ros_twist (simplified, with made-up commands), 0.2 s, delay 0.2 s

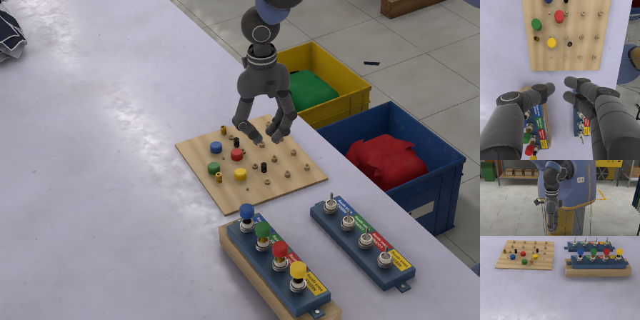R 559 -679 1090, 0 2 -100, -70 72 1, 15, tips 0 -20 176, 15 17 177, -15 17 177. Base. Camera 1848 -162 2124, -71 -32 -62, -38 92 -4

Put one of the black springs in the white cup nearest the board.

twist: {linear: {x: -0.125, y: -0.070, z: -0.023}, angular: {x: 0.02, y: -0.04, z: 0.03}}
gripper: {position: 0.018}
thumb: {thumb_x: 0.000, thumb_y: 0.000, thumb_z: 0.000}
index: {index_x: 0.000, index_y: 0.000, index_z: 0.000}
middle: {middle_x: 0.000, middle_y: 0.000, middle_z: 0.000}
cmd_vel: {linear: {x: 0.000, y: 0.000}, angular: {z: 0.00}}
